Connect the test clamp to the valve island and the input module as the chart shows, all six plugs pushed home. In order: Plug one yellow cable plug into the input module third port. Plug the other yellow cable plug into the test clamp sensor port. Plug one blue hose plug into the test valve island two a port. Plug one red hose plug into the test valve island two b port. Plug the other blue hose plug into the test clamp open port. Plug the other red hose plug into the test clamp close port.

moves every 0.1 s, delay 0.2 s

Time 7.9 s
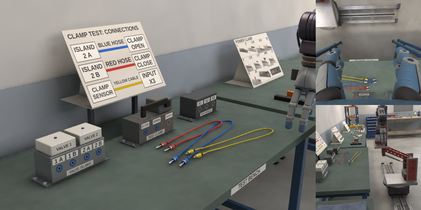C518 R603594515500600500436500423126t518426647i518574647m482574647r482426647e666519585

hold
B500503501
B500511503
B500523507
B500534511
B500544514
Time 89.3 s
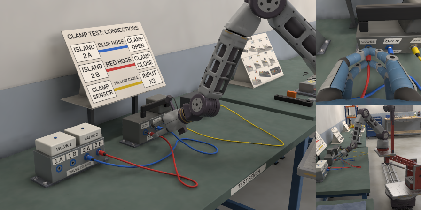C518 R499637601436556552563500577000t518496645i518505646m482509647r482491647e581517569

R490499508
R491500507
R490499508
R488499509
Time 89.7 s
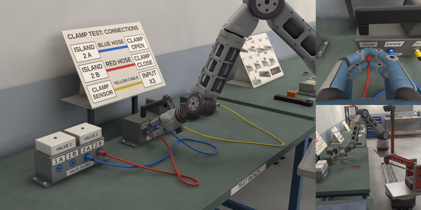C518 R497638603436556552563500578000t518496645i518505646m482509647r482491646e581518570

R487499510
R492499507
hold
hold
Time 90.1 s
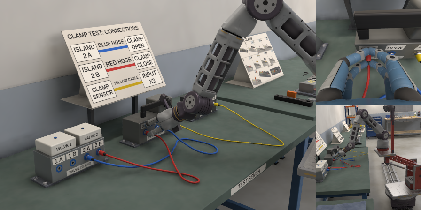C518 R495638605436557552563500578000t518496645i518505646m482509647r482491646e580519572

R498499501
R501499499
R502499498
hold
hold
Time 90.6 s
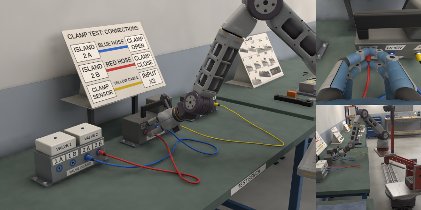C518 R495637605436556552563500577000t518496645i518505646m482509647r482491647e580519571

Rt500532476i500455460m500451458r500549459
Rt500523484i500464473m500461471r500539472
Rt500505496i500488492m500484491r500516491
Rt500490501i500507500m500504499r500496499
Rt500490501i500510501m500506499r500493500
Rm500506500r500493501
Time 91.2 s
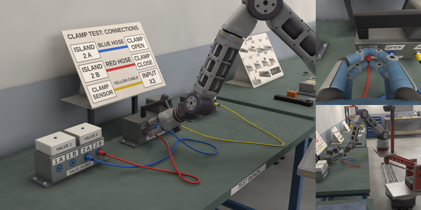C518 R495637604435555553563500578000t518494645i518505645m482510647r482491646e580519571

Rt500496501r500495501
Rm500501500r500499500
hold
hold
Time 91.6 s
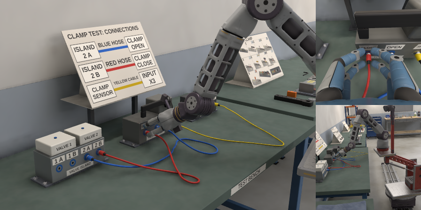C518 R495637604436556552563500578014t518485647i518515646m482515646r482484647e580519571

R504490497
R509480493499500499500t500498500i500503500m500502500r500498500
R514469488497500496500t500495500i500506500m500506500r500495500
R518466485495500494500t500492500i500509500m500509500r500492500
R524461480495500494500t500490500i500511500m500510500r500490500
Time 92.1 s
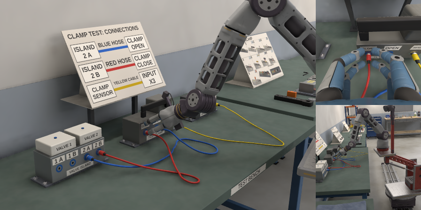C518 R498632602436557552563500578017t518483647i518516646m482516646r482483647e587512570

R529462476495500494500t500489500i500511500m500511500r500489500
R530462475495500494500t500489500i500511500m500511500r500488500
R529465476496500495500t500490500i500511500m500511500r500489500
R524472481497500496500
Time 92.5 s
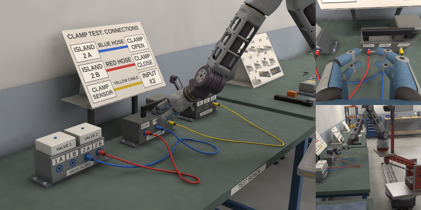C518 R508616593441565547563500578042t518471647i518528646m482528646r482472647e606498567

R517481486498500496500
R509491493
R503497497499501499500
hold
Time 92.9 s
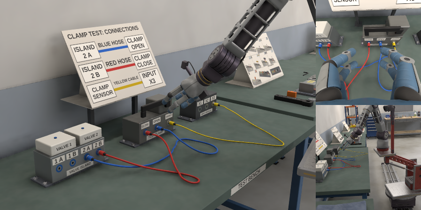C518 R518605586445570545563500578058t518463647i518537646m482537646r482463647e618493566

hold
hold
hold
hold
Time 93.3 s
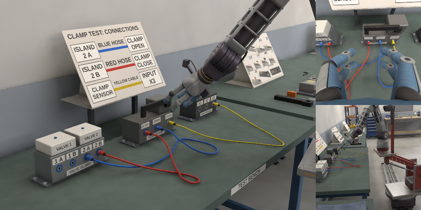C518 R518605586445571545564500577059t518463647i518537646m482537646r482463647e618493566

hold
hold
hold
hold
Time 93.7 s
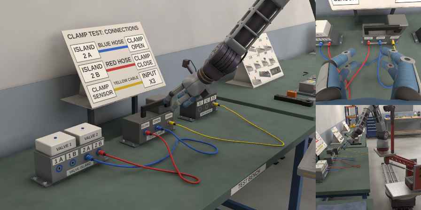C518 R518605586446571545564500577059t518463647i518537646m482537646r482463647e618493566

hold
hold
hold
hold
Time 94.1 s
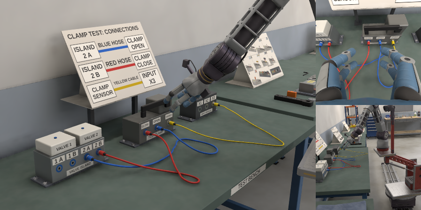C518 R518605586446571545564500577059t518463647i518537646m482537646r482463647e618493566

done
